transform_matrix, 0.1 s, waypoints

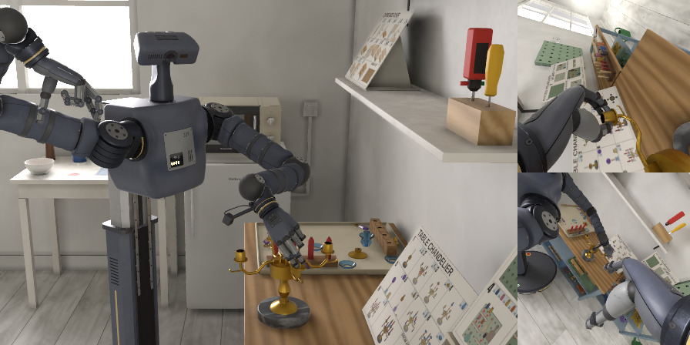R 220 -460 607, 0 0 -100, 50 87 0, 96, tips 15 -12 123, 24 106 124, 6 107 125, -10 40 66, -21 39 60. L 579 -67 226, 45 38 -81, -69 72 -4, 19, tips 15 -30 124, 24 -64 125, 6 -65 125, -10 -43 56, -22 -42 51. Base. Camera 1294 -1252 829, -56 79 -26, 81 58 1
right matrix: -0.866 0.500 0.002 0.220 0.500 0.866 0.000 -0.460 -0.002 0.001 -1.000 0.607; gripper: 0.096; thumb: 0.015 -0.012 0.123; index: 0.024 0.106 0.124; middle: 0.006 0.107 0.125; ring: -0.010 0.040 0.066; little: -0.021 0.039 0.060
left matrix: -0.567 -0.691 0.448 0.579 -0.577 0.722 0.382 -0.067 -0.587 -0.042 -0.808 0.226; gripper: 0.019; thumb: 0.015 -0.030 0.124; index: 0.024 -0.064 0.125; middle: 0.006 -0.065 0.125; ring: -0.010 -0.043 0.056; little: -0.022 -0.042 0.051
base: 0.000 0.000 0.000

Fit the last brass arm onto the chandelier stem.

right matrix: -0.862 0.507 0.001 0.220 0.507 0.862 -0.001 -0.460 -0.001 0.000 -1.000 0.607; ring: -0.010 0.040 0.065; little: -0.021 0.039 0.059
left matrix: -0.565 -0.690 0.453 0.580 -0.576 0.723 0.381 -0.069 -0.590 -0.045 -0.806 0.211; gripper: 0.005; thumb: 0.016 -0.054 0.115; index: 0.022 -0.053 0.121; middle: 0.006 -0.053 0.120; ring: -0.010 -0.042 0.056; little: -0.021 -0.041 0.051
base: 0.000 0.000 -0.001
